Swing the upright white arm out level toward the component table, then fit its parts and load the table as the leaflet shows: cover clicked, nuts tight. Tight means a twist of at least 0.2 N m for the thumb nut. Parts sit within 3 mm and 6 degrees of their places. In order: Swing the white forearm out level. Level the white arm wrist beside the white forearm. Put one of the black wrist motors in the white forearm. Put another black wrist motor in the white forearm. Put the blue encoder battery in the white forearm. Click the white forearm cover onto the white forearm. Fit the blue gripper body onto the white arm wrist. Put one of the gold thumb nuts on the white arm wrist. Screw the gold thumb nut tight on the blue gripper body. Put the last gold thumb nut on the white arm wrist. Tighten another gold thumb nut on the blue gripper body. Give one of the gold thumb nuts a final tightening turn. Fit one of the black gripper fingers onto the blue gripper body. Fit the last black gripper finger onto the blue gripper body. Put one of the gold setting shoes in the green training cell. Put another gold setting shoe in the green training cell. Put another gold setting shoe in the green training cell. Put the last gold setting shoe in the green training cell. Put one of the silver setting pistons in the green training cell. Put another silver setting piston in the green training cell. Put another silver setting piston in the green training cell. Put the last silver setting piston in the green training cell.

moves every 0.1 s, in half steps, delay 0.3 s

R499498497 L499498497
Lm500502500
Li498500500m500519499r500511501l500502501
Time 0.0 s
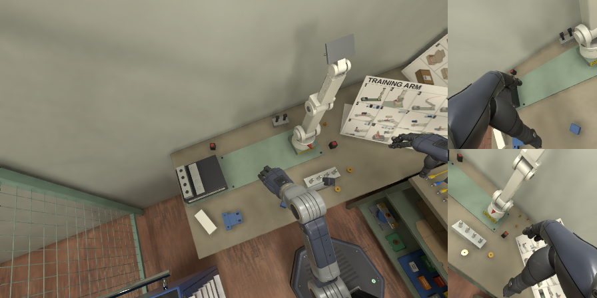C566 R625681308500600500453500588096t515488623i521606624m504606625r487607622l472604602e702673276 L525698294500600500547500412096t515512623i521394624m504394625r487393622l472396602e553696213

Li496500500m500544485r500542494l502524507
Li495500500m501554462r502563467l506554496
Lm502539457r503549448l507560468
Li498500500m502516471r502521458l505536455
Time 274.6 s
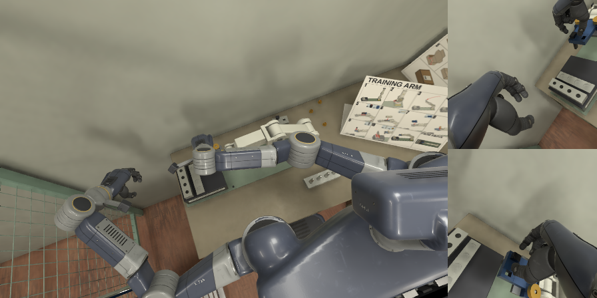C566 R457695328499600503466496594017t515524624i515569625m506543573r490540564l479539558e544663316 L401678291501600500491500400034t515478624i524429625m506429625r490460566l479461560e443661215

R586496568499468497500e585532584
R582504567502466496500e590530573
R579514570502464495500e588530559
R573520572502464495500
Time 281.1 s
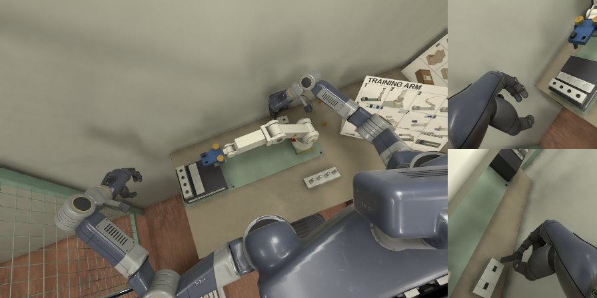C566 R532730389497599514402500479006t515531624i516559626m506545563r490542556l478542551e617695343 L401678291500600500491500400034t515478624i524429625m506429625r490460566l479461560e443661215

R442428444502494501500e466464522
R442430444e459464519
R441430445500498500500e451462518
R440428447497498501500e445458515
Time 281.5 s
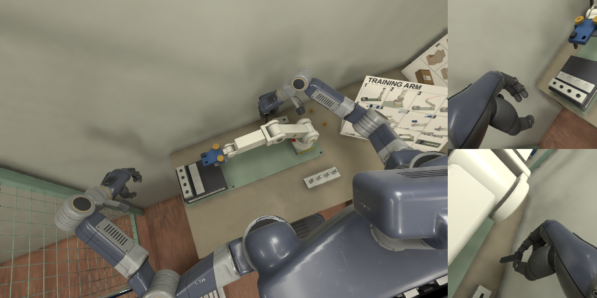C566 R519715377496599516403500475006t515531624i516559626m506545563r490543556l478542551e611689347 L401678291500600500491500400034t515478624i524429625m506429625r490460566l479461560e443661215

R438428448497498501500e440454513
R438430448e437452509
R436432448500498500500e436454502
R435436445499496502500e429450497
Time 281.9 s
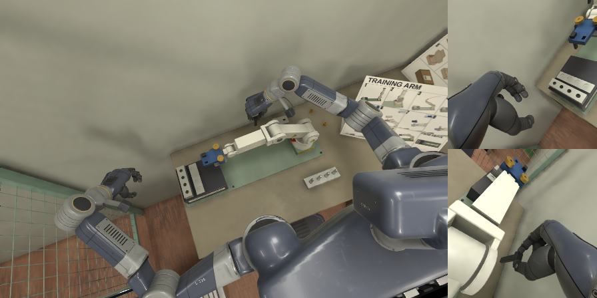C566 R507701367496599515404500473006t515531624i516559626m506545563r490543556l478542551e603683350 L401678291500600500491500400034t515478624i524429625m506429625r490460566l479461560e443661215

R434442440499494502500e430452491
R433448438500494500500e430454484
R430452436500494500500
R431454434499494502500
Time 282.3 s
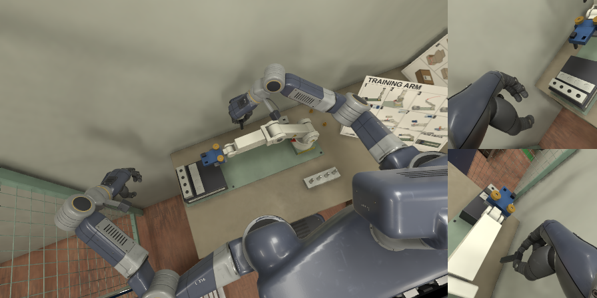C566 R490686354496599514404500471006t515531624i516559626m506545563r490543556l478542551e585670350 L401678291500600500491500400034t515478624i524429625m506429625r490460566l479461560e443661215

R431462433499494502500
R433474429
R438492422
R443508422e446486459
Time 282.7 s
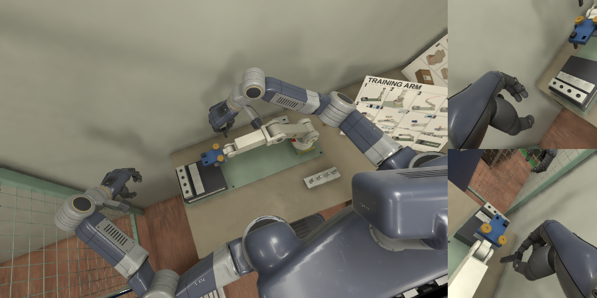C566 R474677340495599513406500466006t515531624i516559626m506545563r490543556l478542551e569661344 L401678291500600500491500400034t515478624i524429625m506429625r490460566l479461560e443661215

R452522431e459494464
R464528447
R481528468
R495520487
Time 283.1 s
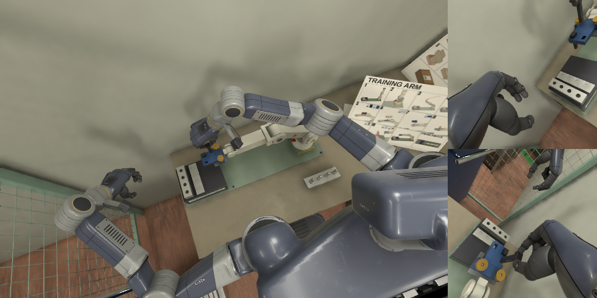C566 R461678324495599513406500466006t515531624i516559626m506545563r490543556l478542551e558658335 L401678291500600500491500400034t515478624i524429625m506429625r490460566l479461560e443661215

R502510496
hold
hold
hold
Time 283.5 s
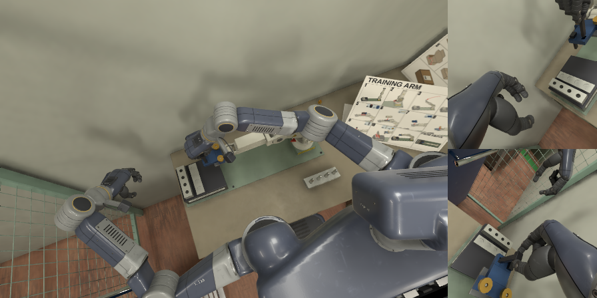C566 R458683319495599513406500466006t515531624i516559626m506545563r490543556l478542551e556660333 L401678291500600500491500400034t515478624i524429625m506429625r490460566l479461560e443660215

hold
R504502500497504503500
R504504500
R504504500499502502500
R503504497
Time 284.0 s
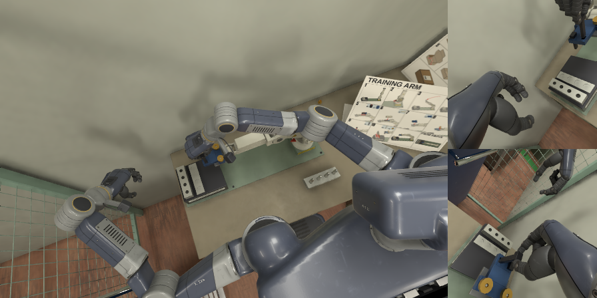C566 R458683319495599513406499466006t515531624i516559626m506545563r490543556l478542551e556660333 L401678291500600500491500400034t515478624i524429625m506429625r490460566l479461560e443660215

R503506497
R503506497t503515496
R503506499
R503508499
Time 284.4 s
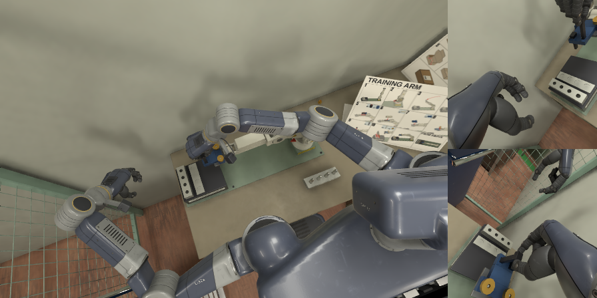C566 R458685320494599512405498468006t515531624i516559626m506545563r490543556l478542551e557662334 L401678291500600500491500400034t515478624i524429625m506429625r490460566l479461560e443660215

R505510498
R505510498
R503510499
R503510499
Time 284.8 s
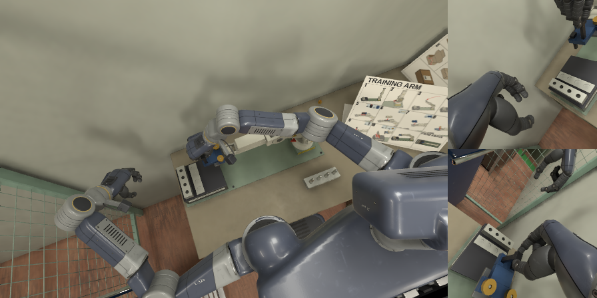C566 R458687319494599512405498468006t516531624i516559626m506545563r490543556l478542551e557663334 L401678291500600500491500400034t515478624i524429625m506429625r490460566l479461560e443660215

R503510499
R503508499
R503508499
R503510497
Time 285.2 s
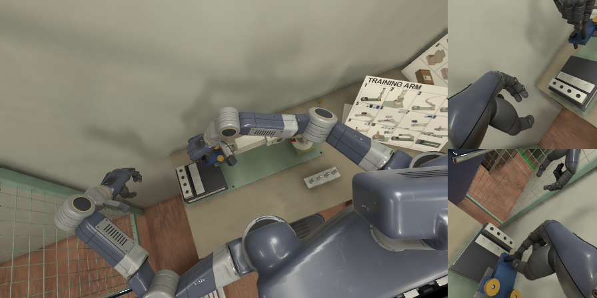C566 R458689320494599512405498468006t516531624i516559626m506545563r490543556l478542551e558665334 L401678291500600500491500400034t515478624i524429625m506429625r490460566l479461560e443660215

R505510498
R504510500t501515495
R503510499
R503510497
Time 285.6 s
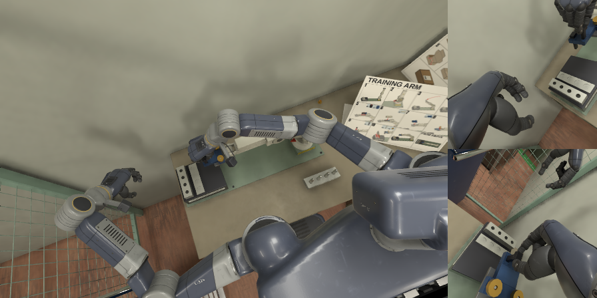C566 R458692319494599512405498468006t516531624i516559626m506545563r490543556l478542551e558666334 L401678291500600500491500400034t515478624i524429625m506429625r490460566l479461560e443660215

R503508497
R503508499
R503510499
R503510497
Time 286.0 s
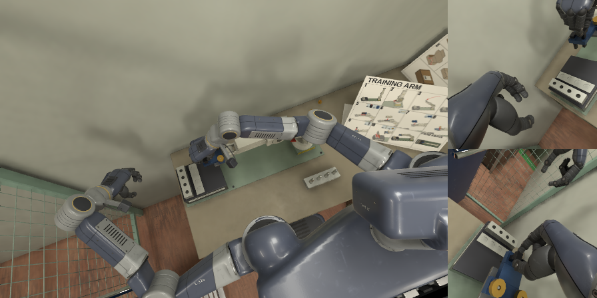C566 R458694319494599512405498468005t516532624i516559626m506545563r490543556l478542551e558668334 L401678291500600500491500400034t515478624i524429625m506429625r490460566l479461560e443660215

R503510497
R503508499
R504508500
hold
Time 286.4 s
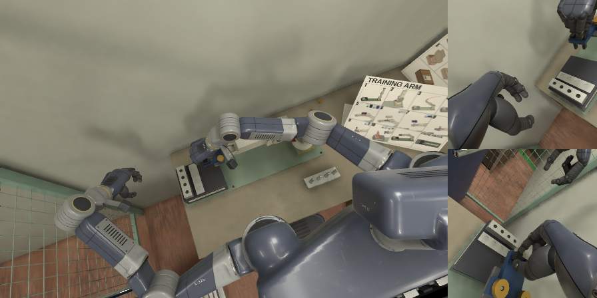C566 R458697319494599512405498468005t515532624i516559626m506545563r490543556l478542551e559669334 L401678291500600500491500400034t515478624i524429625m506429625r490460566l479461560e443660215

hold
hold
R503500499t500507498i501492498
Rt499500500i500499500
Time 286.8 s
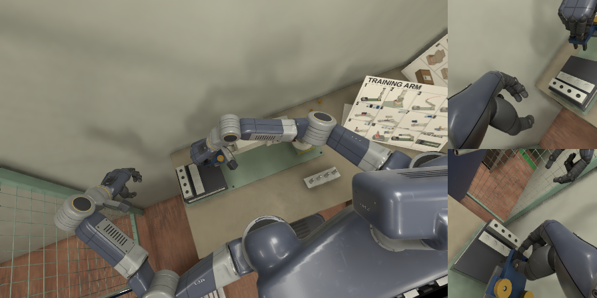C566 R458698320494599512405498468005t515532624i516559626m506545563r490543556l478542551e559670334 L401678291500600500491500400034t515478624i524429625m506429625r490460566l479461560e443660215

Rt500499500i500501500
Rt501498500i500503500
Rt501497500i500504500
Rt500495500i499507500m500500502r500499502l500499501
Rt499497500i499505499m500500504r500496504l501497503
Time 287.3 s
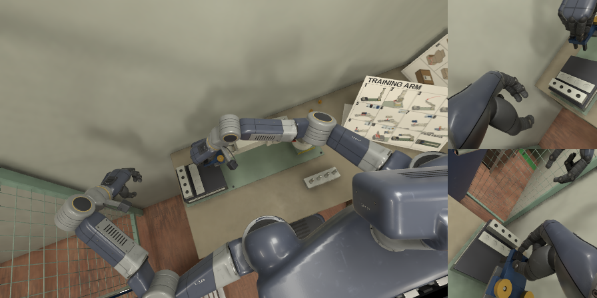C566 R458698320494599512405498468008t515530625i515561626m506545563r490543556l478542551e559670334 L401678291500600500491500400034t515478624i524429625m506429625r490460566l479461560e443660215

Ri500502499m500499504r500499505l500499504
Rm500499507r500499503l500499503
Rt500501500m500500504r500501504l501499505
R503492497m500501504r500500504
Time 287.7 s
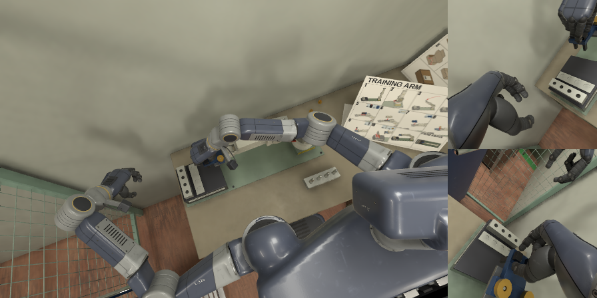C566 R458698320494599512405498468015t515526624i515567626m507545565r490541558l478541552e559670334 L401678291500600500491500400034t515478624i524429625m506429625r490460566l479461560e443660215

R503484497m500500502l501500504
R503466497m500500502r500500502
R503444499501500498500m500500502l500500501e487460499
R503426499r500499501
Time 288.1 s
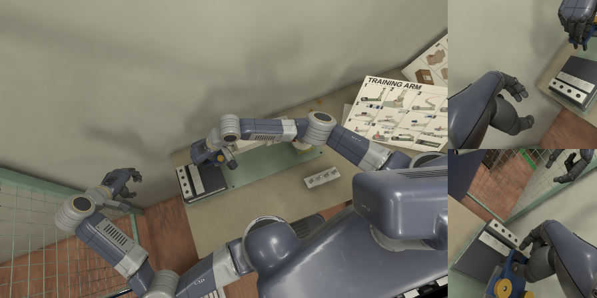C566 R458698320494599512405498468014t515526624i515567625m507544571r490541563l479539558e559670334 L401678291500600500491500400034t515478624i524429625m506429625r490460566l479461560e443660215

R503416499501500498500m500500501r500499501
R503422497501500498500
R503442497
R503466499
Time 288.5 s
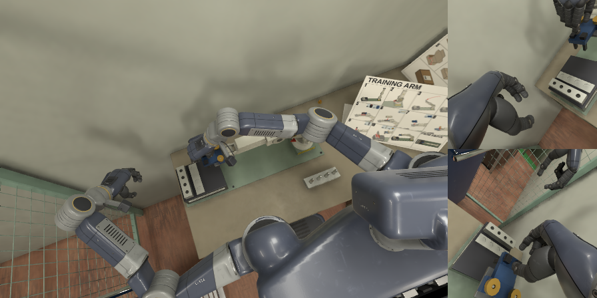C566 R458685320495599512405499468014t515527624i515567625m507544573r490540566l479539560e556660333 L401678291500600500491500400034t515478624i524429625m506429625r490460566l479461560e443661215

hold
hold
hold
hold
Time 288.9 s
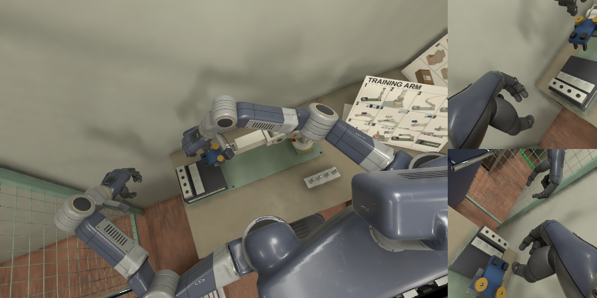C566 R458674319495599513405500468014t515527624i515567625m507544574r490540566l479539560e554655332 L401678291500600500491500400034t515478624i524429625m506429625r490460566l479461560e443661215

R505498498
hold
R505500498
hold
hold
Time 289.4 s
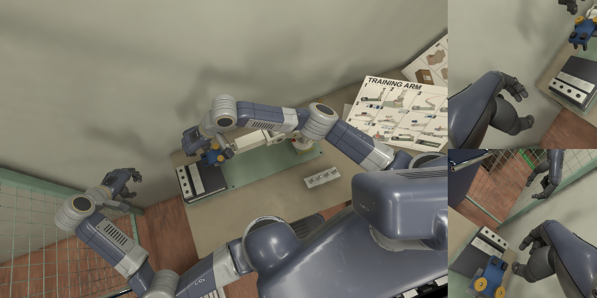C566 R458674319495599513405500468014t515527624i515567625m507544574r490540566l479539560e554655332 L401678291500600500491500400034t515478624i524429625m506429625r490460566l479461560e443661215

hold
B499498496
B496493485
B491485470
B486478455
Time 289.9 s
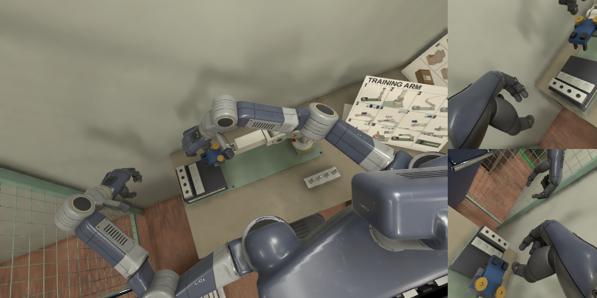C566 R458675320495599513405500468014t515527624i515567625m507544574r490540566l479539560e555656332 L401678292501600500491500400034t515478624i524429625m506429625r490460566l479461560e443661216

B482472443
B480468435
B479466431
B479467431
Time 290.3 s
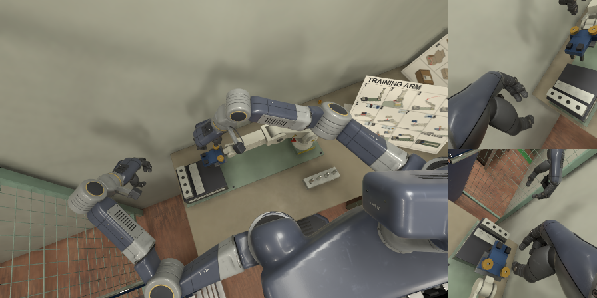C566 R475675329497599513402500478014t515527624i515567625m507544574r490540566l479539560e577656331 L415679307501600500481500402034t515478624i524429625m506429625r490460566l479461560e450661229

B480470436
B483474445
B487479457
B492486471
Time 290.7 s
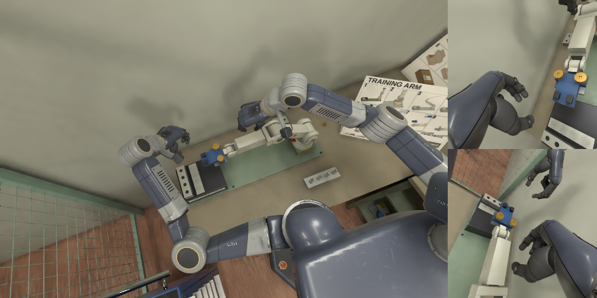C566 R507674341499599513400500496014t515527624i515567625m507544574r490540566l479539560e603656325 L445678330500600500463500407034t515478624i524429625m506429625r490460566l479461560e462661245

B497494487
hold
hold
hold
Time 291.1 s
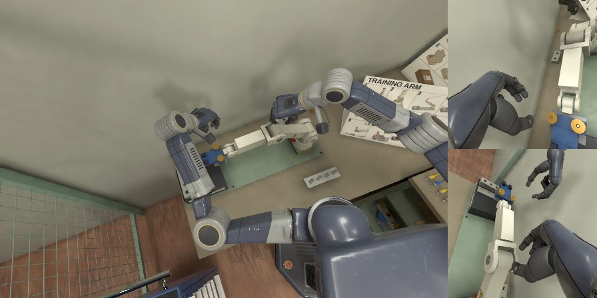C566 R532674345501599514400499510014t515527624i515567625m507544574r490540566l479539560e623655317 L468678343500600500451500413034t515478624i524429625m506429625r490460566l479461560e474661257

hold
hold
hold
hold
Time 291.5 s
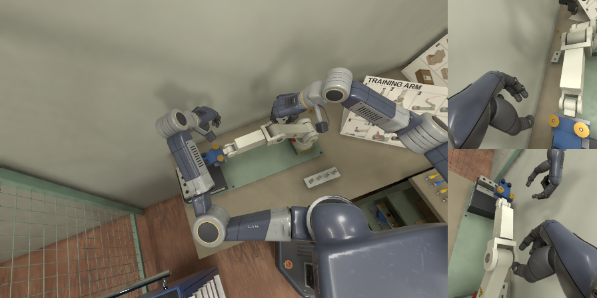C566 R531675346501599513401500510014t515527624i515567625m507544574r490540566l479539560e624655317 L467679344501600500451500413034t515478624i524429625m506429625r490460566l479461560e474661257

hold
hold
R517502497500504500500t500501500
R537506495500510500500i500499500
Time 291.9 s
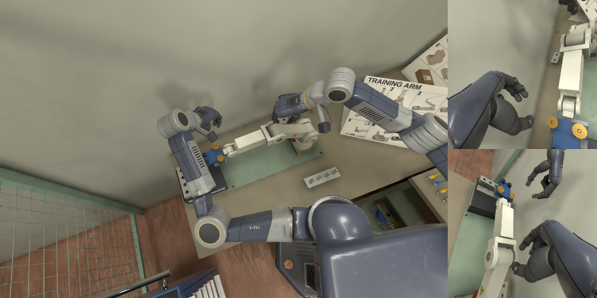C566 R532674345501599514401500510014t515527624i515567625m507544574r490540566l479539560e624656317 L468678343500600500451500413034t515478624i524429625m506429625r490460566l479461560e474661257

R563514495502518501500
R585522496502526501500
R598526495500530500500
R604526493500532500500e586532509
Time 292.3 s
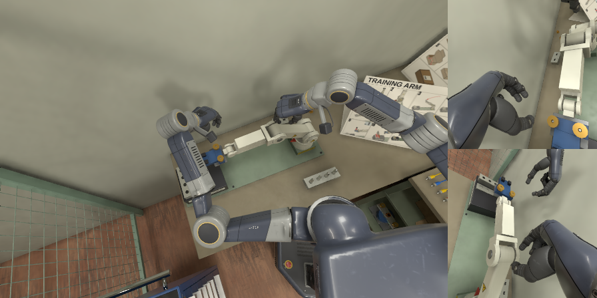C566 R535675345502599514401500514013t515527624i515567625m507544574r490540566l479539560e628657318 L468678343501600500451500413034t515478624i524429625m506429625r490460566l479461560e474661257

R604528491501532498500e586528503
R604528493499532497500e582528497
R605528494499532497500e577532490
R605530494501532498500e579532485
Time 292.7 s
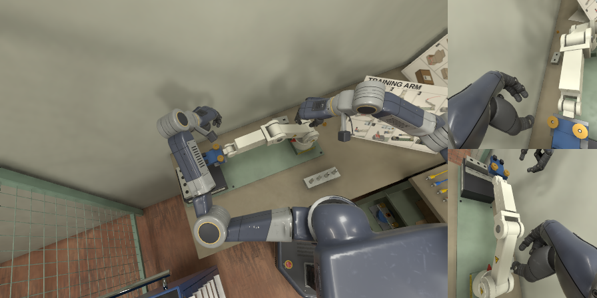C566 R558682345504599514407499537013t515528624i515566625m507544574r490540566l479539560e651667321 L468678344501600500451500413034t515478624i524429625m506429625r490460566l479461560e474661257

R605528494500532500500
R605528494498532499500
R605528494499532497500
R605530496499532497500e569528463
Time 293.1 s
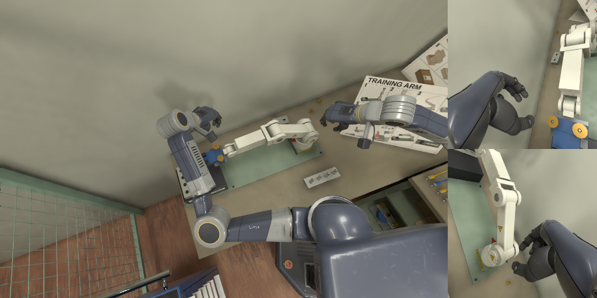C566 R578687344508599513417499556013t515528624i515566625m507544574r490540566l479539560e665673319 L468678343501600500451500413034t515478624i524429625m506429625r490460566l479461560e474661257

R605528496499532497500e569526458
R605528494501532498500e565528452
R605530494501532498500e563530447
R605530496499532497500
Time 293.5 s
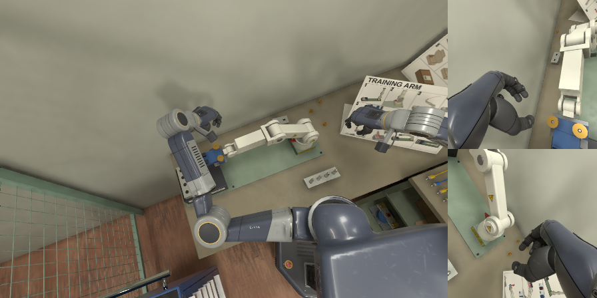C566 R600694343510599511433499574013t515528624i515566625m507544574r490540566l479539560e681681312 L468678344501600500451500413034t515478624i524429625m506429625r490460566l479461560e474661257

R605528496499530497500
R603528495501528498500
R604530493501528498500e547526423
R605530494500528496500
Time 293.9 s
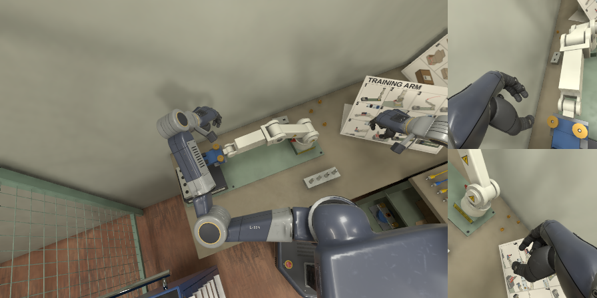C566 R623700342513599508453499588013t515528624i515566625m507544574r490540566l479539560e696688300 L468678343501600500451500413034t515478624i524429625m506429625r490460566l479461560e474661257

R605528496500526496500
R605530496501526498500
R605530496501526498500e520522419
R603530495501528498500e517514427
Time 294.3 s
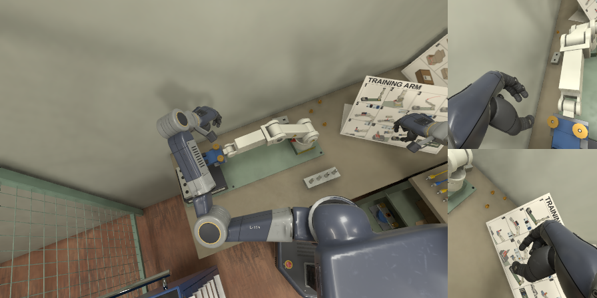C566 R646707341516599505473500596013t515528624i515566625m507544574r490540566l479539560e706694283 L468678343501600500451500413034t515478624i524429625m506429625r490460566l479461560e474661257

R605530496499528497500
R605530496499526497500
R605530496501526498500
R604530493501528498500e498508449
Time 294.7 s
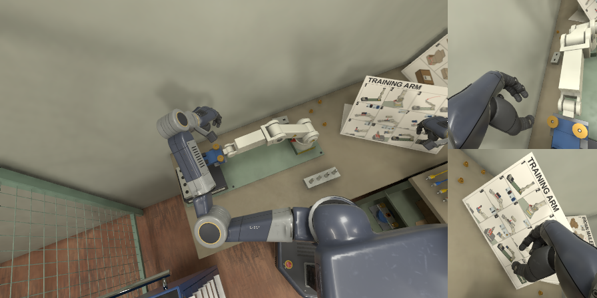C566 R671714341518598501496500600013t515528624i515566625m507544574r490540566l479539560e711700262 L468678343501600500451500413034t515478624i524429625m506429625r490460566l479461560e474661257

R605528494501528498500e499504458
R605530496499526497500e497504466
R600534501499524497500e497504477
R598538506501522498500e498502484
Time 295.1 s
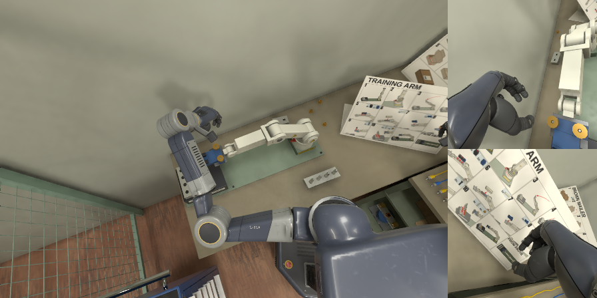C566 R694721340519598497516500599013t515528624i515566625m507544574r490540566l479539560e711703250 L468678343501600500451500413034t515478624i524429625m506429625r490460566l479461560e474661257

R595544513501516498500
R591548521501510498500
R587552525501506498500
R586556529501504498500
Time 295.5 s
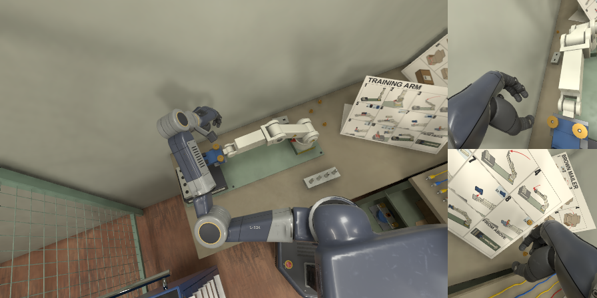C566 R713728341519598493532500595013t515528624i515566625m507544574r490540566l479539560e711703247 L468678343501600500451500413034t515478624i524429625m506429625r490460566l479461560e474661257

R584558533502504496500e509488528
R582558532500504496500
R576560531500504496500
R565558531500506496500
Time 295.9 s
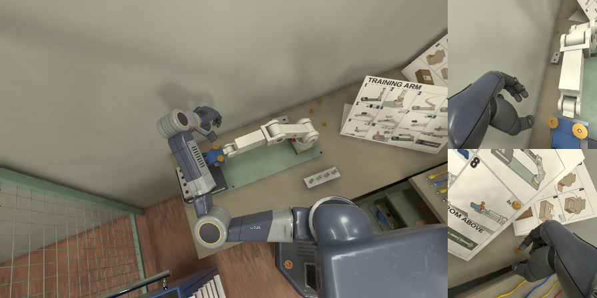C566 R733740346519598491537501593013t515528624i515566625m507544574r490540566l479539560e711703249 L468678343501600500451500413034t515478624i524429625m506429625r490460566l479461560e474661257

R547544523500504496500
R530526516502502496500
R514512508502502496500
hold
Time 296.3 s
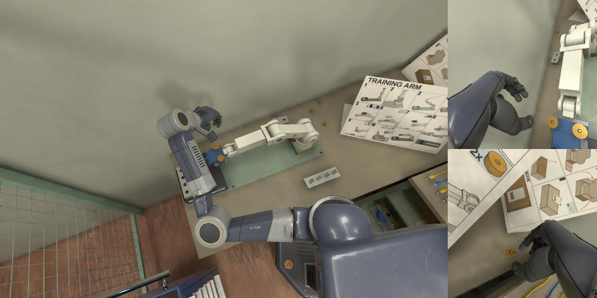C566 R751754354522597489542501591013t515528624i515566625m507544574r490540566l479539560e712700260 L468678344500600500451500413034t515478624i524429625m506429625r490460566l479461560e474661257

hold
hold
hold
hold
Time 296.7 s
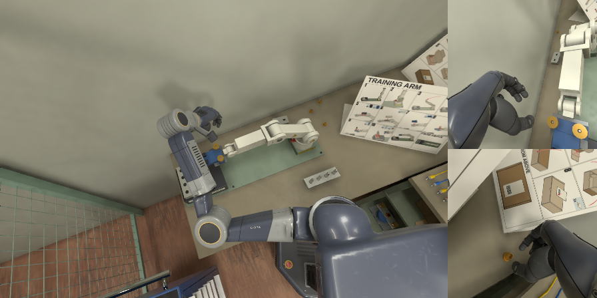C566 R754757355523597489543500590013t515528624i515566625m507544574r490540566l479539560e712700261 L468678343500600500451500413034t515478624i524429625m506429625r490460566l479461560e474661257

R498500499
hold
R498498499
R498498499
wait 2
R501506498
R503516497
